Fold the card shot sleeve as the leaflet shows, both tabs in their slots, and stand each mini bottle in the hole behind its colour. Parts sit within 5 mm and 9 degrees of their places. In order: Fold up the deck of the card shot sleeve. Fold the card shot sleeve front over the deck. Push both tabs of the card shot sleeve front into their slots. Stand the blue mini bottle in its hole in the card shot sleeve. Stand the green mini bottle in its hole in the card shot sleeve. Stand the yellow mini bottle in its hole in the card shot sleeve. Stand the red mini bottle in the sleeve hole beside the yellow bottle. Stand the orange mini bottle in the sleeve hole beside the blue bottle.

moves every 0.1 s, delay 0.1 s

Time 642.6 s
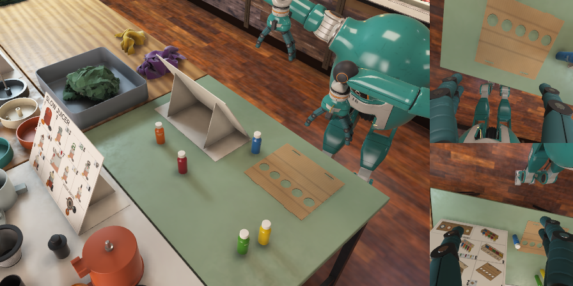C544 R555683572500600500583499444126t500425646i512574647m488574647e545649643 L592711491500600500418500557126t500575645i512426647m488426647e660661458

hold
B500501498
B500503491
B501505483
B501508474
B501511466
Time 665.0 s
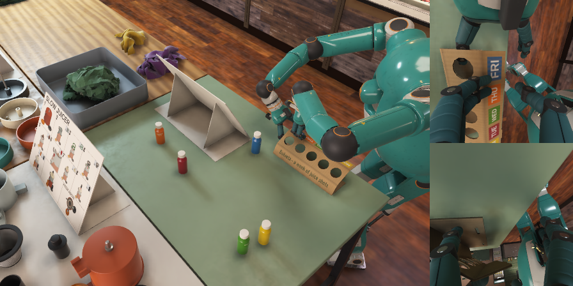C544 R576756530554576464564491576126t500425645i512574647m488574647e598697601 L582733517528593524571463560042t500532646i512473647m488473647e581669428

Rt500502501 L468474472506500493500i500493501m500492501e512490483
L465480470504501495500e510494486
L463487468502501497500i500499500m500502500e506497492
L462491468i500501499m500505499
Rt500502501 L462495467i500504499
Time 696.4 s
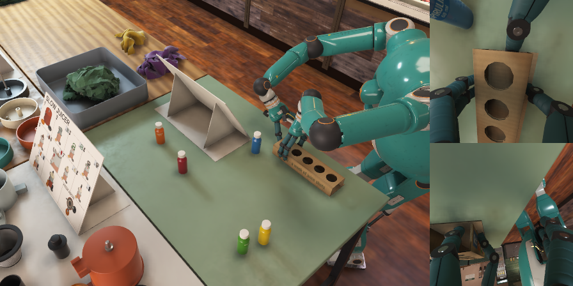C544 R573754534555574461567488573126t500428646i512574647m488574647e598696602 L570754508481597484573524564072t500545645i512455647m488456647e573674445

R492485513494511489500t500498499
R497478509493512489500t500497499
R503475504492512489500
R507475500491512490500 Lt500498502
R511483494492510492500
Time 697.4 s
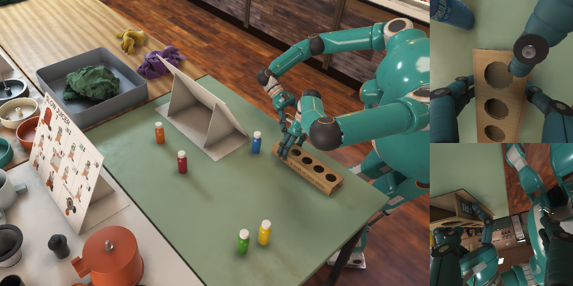C544 R580741531555549432582482554126t500425646i512574647m488574647e605702617 L570754508481597485573524564072t500544646i512455647m488455646e573674445

R500509500 Lt500500499
R499510500
R499509500 L500507498t500501500
R500509500
R500509500
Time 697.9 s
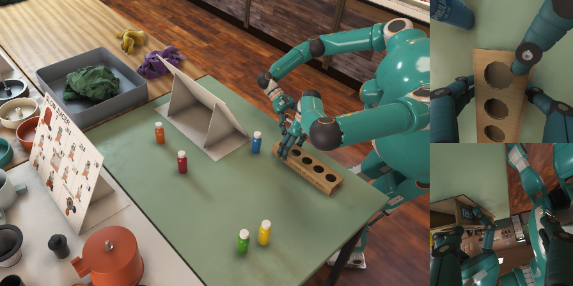C544 R580744531554548431582484554126t500426646i512574647m488574647e605704617 L570754508481597484573525564072t500544645i512455647m488455646e573674445

Rt500499499 Li500502500
Lm500504500
Lt500502501
Lt500506501i500498500m500500501
Rt500498499 L500505498t500513500i500491499m500493500
R500505500 L500504498t500515500i500489500m500491500
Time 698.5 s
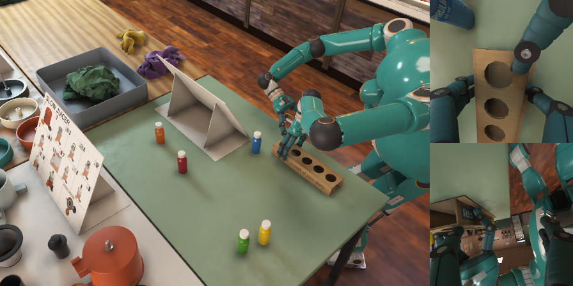C544 R580744531554548431583485555126t500426645i512574647m488574647e606704617 L570754507481597484573525564075t500546646i512453647m488454647e573674445

R500499500 L500502499t500516500i500493500
R500493501 L501498500499501500500t500517499
R497490507t500498500 L501483500504501495500t500516498
R495489515t500500501 L499467500508501490500t500508498
R494492523 L498459499510501488500t500496500
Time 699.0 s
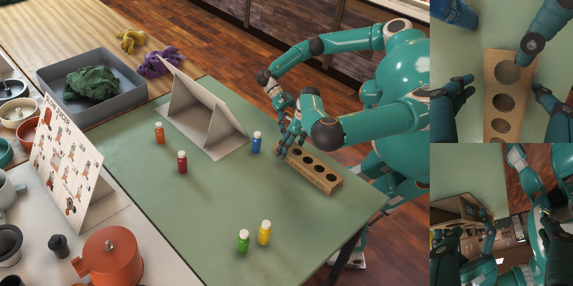C544 R579740535555549432582482554126t500424645i512574647m488574647e605702619 L569746507488599490575516564100t500564644i512446647m488446647e575670440

R494496527 L498463499511502488500t500492501
R497499522t500501500 L499480500507501492500
R500500512 L500498500t500496501
R500501505 L500504500t500498500
hold
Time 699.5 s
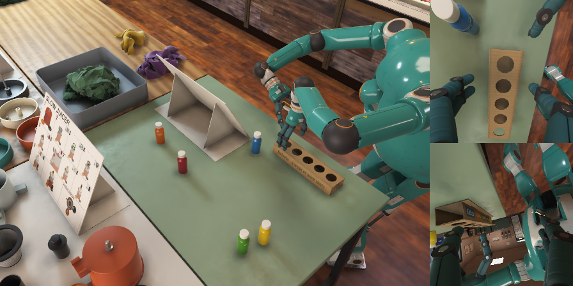C544 R578739544555549432582482554126t500425646i512574647m488574647e607700623 L569736507500600500577500564093t500556646i512446647m488446647e579665433

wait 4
L501501500
hold
hold
hold
R504490519506506501500t500508500i500492500m500492500 L500488500t500492500i500508500m500508500
R508479538513513501500t500512500i500488500m500488500e521470548 L499477501t500489500i500512500m500511500
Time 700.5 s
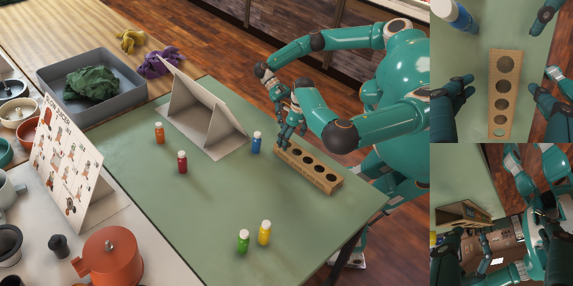C544 R578739545555549433583481553126t500425646i512573647m488573647e609698627 L569736507500600500577500564091t500555645i512446647m488446647e579665433

R509474546515515501500t500511500i500489500m500489500 L492476503500499500500t500490500i500512500m500512500
R508474544515515501500t500509499i500490499m500490499 L484483504500497500500t500493500i500512500m500512500
R505472541516515501500t500507500i500489500m500489500 L478492505500495500500t500496500i500512500m500512500
R503470540517516501500t500506500i500489500m500489500 L475498506500495500500t500495500i500511500m500511500
R502469540517516501500t500506500i500488500m500488500 L474500507500495500500t500493500i500505500m500505500e494500512
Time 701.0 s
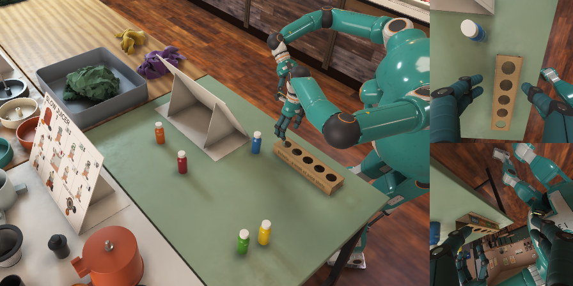C544 R582724569534570437594472519096t500442646i512555647m488555647e624677650 L562727509500600500573500568061t500542645i512464647m488464647e578662436

R502468539517516501500t500507500i500489500m500489500 L473501507500494500500t500496500i500501500m500501500e494499513
R501468538516516501500t500507500i500489500m500489500 L473501506500494500500t500496499i500504499m500504499
R500468538516516501500t500508500i500488500m500488500 L473501506500495500500t500497500i500502500m500502500
R501468538517515501500t500509500i500488500m500488500 L473501506500495501500t500495500i500502500m500502500
R501468538517515501500t500509500i500495500m500495500 L474501507500494501500
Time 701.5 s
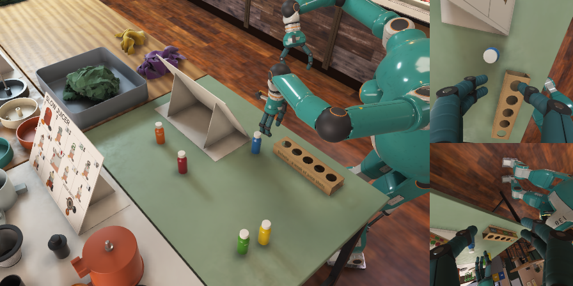C544 R582707591514588455595474480068t500452646i512538647m488538647e637659657 L547727513501600500566499575049t500536645i512470646m488470646e574663444

R500468538517516501500t500509500i500495500m500495500 L474500507500494501500t500498500i500502500m500502500
R500468537517516501500t500511500i500496500m500496500 L475501506500495501500t500494499i500506499m500506499
R500468537517516501500t500501500i500498500m500498500 L485503504t500498500i500502500m500502500
R500468537517516501500t500505499i500494499m500494499 L495505501500499500500i500498500m500498500
R500468537517516501500t500502500i500499500m500499500 L499504500
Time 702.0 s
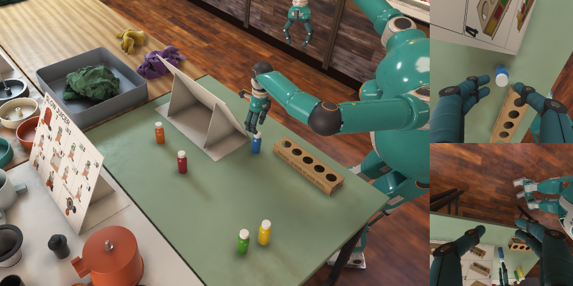C544 R582689612502598482583488446051t500463646i512531647m488531647e644649658 L536728516500600500559500581040t500530645i512473646m488473646e572665450

R500470534516515501500t500507499i500496499m500496499e503485496 L500502500
R500482521510509500500t500503500i500501500m500501500
R500494507503503500500t500503500
Rt500501500
hold
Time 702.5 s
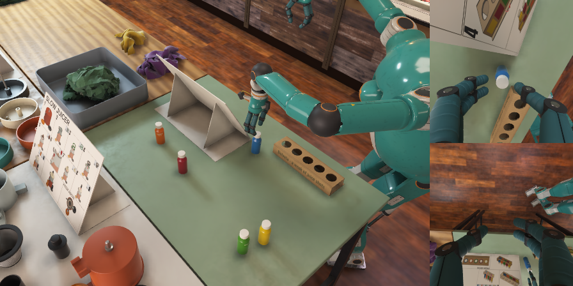C544 R583679625500600500572500431043t500469645i512529646m488529646e645645657 L536729516500600500559500581043t500531645i512470646m488470646e572665450

hold
hold
L505500499t500496500i500504500m500505500
L508501498
L506507498t500496500i500504500
L502514499t500496500i500504500m500505500
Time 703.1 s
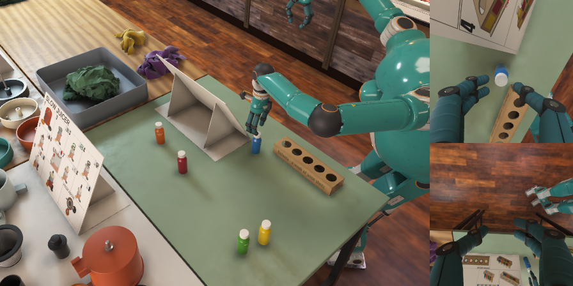C544 R583679624500600500572500431043t500469645i512529646m488529646e645645657 L538729516500600500559500581037t500527645i512473646m488474646e572665448

L500517500t500496500i500504500m500505500
L500516500t500496500i500504500
L500512500t500496500i500504500m500504500
L500509500t500496500i500504500m500504500
L500505500t500496500i500504500m500504500
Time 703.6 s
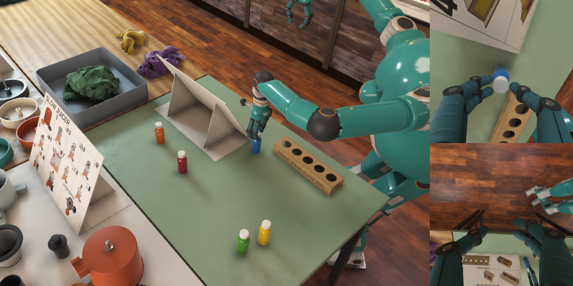C544 R583679624500600500572500431043t500469645i512529646m488529646e645645657 L538737516500600500559500581024t500521645i512479646m488480646e572669449

Lt500496500i500504500m500504500
Lt500501500i500504500m500504500
Lt500501500i500499500m500500501
Lt500495498i500503499m500503499
Lt500488496i500506498m500506497
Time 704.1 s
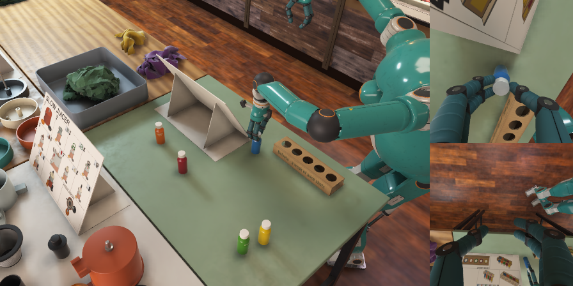C544 R583679624500600500572500431043t500469645i512529646m488529646e645645657 L538738515500600500559500581022t500521645i512481646m488483647e572669449

Lt500486495i500509497m500509496
L500499500t500492497i500506498m500505498
L500494500i500507498m500506498
L500486500
L503471499e502482498
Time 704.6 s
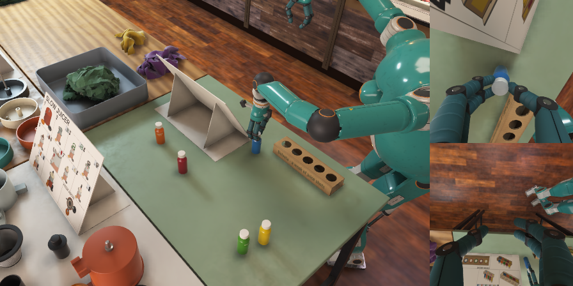C544 R583679624500600500572500431043t500469645i512529646m488529646e645645657 L538736516500600500559500581018t500518645i512481646m488484646e572668448

L508460497500501500500t500492497
L520466491500507500500t500490497i500509497
L534480485500514500500t500489496i500511496m500505498
L541488481500517500500t500489496
L541491481499516499500i500512496
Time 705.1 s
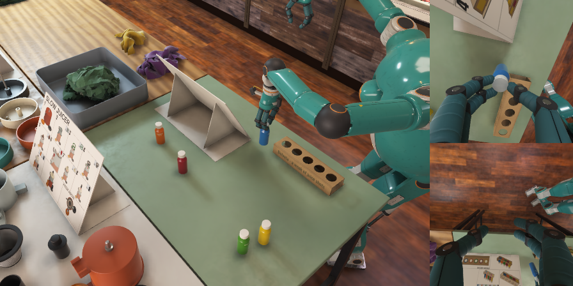C544 R583679624500600499572500431043t500469645i512529646m488529646e645645657 L549721511499600501570500571017t500517645i512481647m488486645e577659438

R500500500 L526498489499510499500
L508504497
hold
hold
hold
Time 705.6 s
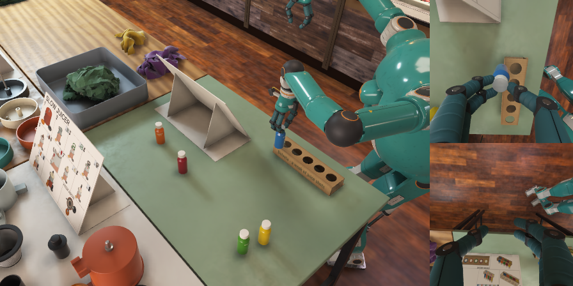C544 R583679625500600500572500431043t500469645i512529646m488529646e645645657 L558720506500600500578500563016t500517645i512481647m488486645e579659434

L501500500
L502500502
L510500508
L519500515
L520502516500500501500
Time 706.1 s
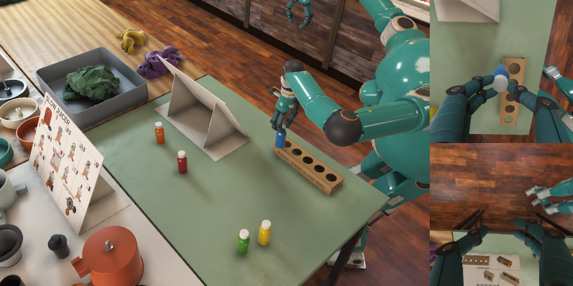C544 R583679624500600500572500431043t500469645i512529646m488529646e645645657 L561721509500600500578500563016t500517645i512481647m488486645e578659436

L516504513e496498510
L510506508
L504508503
L501510501m500503499
L500511500
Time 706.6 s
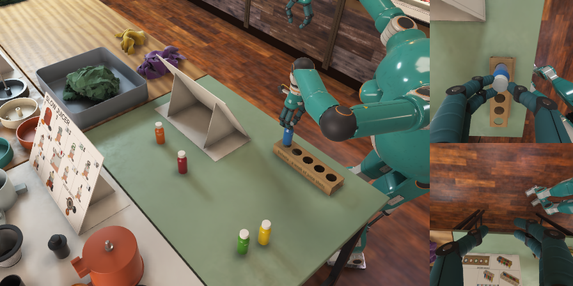C544 R583679624500600500572500431043t500469645i512529646m488529646e645645657 L567724513499600500578501563016t500517645i512481647m488486645e577660439

L500516500
L501520500
L500519500
L500516500
L500512500i500513495
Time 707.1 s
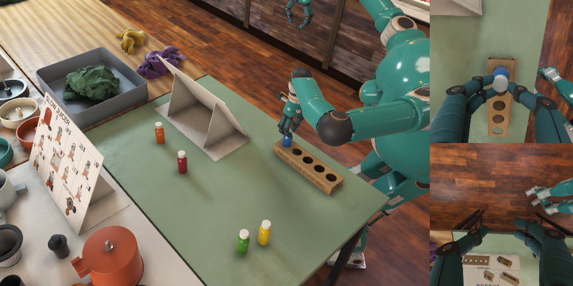C544 R583679624500600500572500431043t500469645i512529646m488529646e645645657 L567733513499600500578501563017t500517645i512481647m488486645e576665439

L500508500
hold
hold
hold
L500501499499500500500t500495498i500506498m500502500
